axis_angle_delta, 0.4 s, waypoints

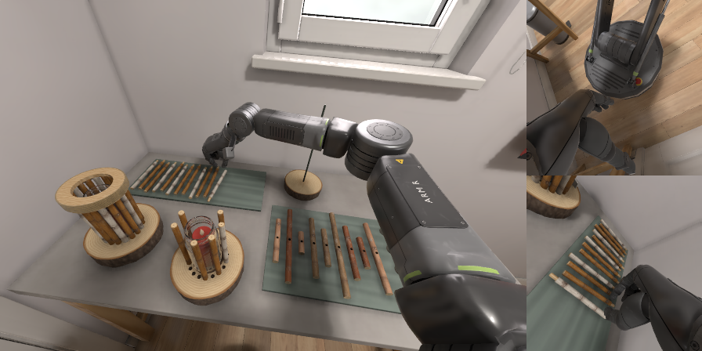R 677 -129 872, 20 -15 -97, 58 82 0, 6, tips 15 32 124, 16 62 126, 6 44 75, -10 40 66, -22 39 60. L 220 262 639, 16 45 -88, 38 79 48, 96, tips 15 12 123, 21 -106 124, 4 -106 125, -13 -107 122, -28 -104 102. Base. Head -24 32. Camera 159 -36 1271, 67 -35 -65, -40 -91 7

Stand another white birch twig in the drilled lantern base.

right position: 2.7 -1.4 -4.3; rotation: -0.55 -0.63 -0.56 1.1; gripper: 0.6; thumb: 0.0 0.0 0.0; index: 0.0 -0.1 0.0; middle: 0.0 0.0 0.0; ring: 0.0 0.0 0.0; little: 0.0 0.0 0.0
left position: 0.0 0.1 0.0; rotation: 0.42 -0.90 0.14 0.3
base: -0.1 0.0 0.0
